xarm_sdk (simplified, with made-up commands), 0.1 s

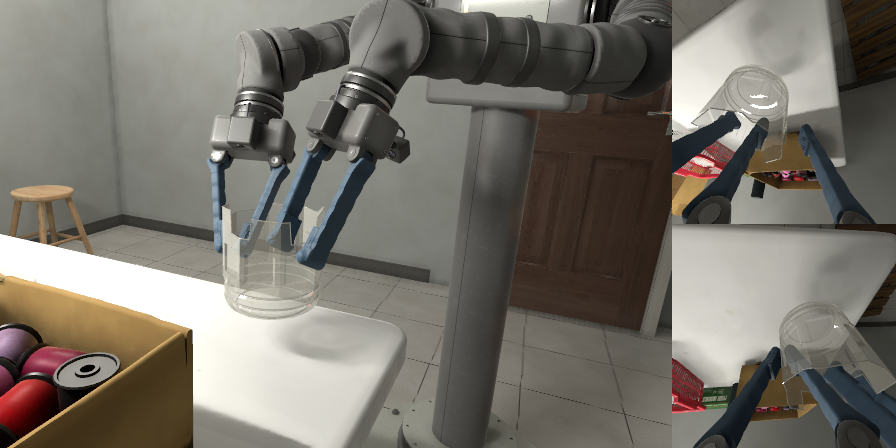R 764 -58 861, 42 20 -88, -44 90 0, 5. L 763 45 887, 44 -13 -89, 29 96 0, 48. Camera 1136 369 1052, -78 -57 -27, -60 80 5
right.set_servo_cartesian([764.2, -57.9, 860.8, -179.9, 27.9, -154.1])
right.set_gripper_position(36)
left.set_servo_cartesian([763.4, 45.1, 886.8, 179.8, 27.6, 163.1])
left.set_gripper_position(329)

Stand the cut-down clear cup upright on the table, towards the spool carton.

right.set_servo_cartesian([764.1, -57.9, 861.0, -179.9, 27.9, -154.1])
right.set_gripper_position(18)
left.set_servo_cartesian([763.3, 45.1, 862.8, 179.6, 28.1, 163.0])
left.set_gripper_position(54)
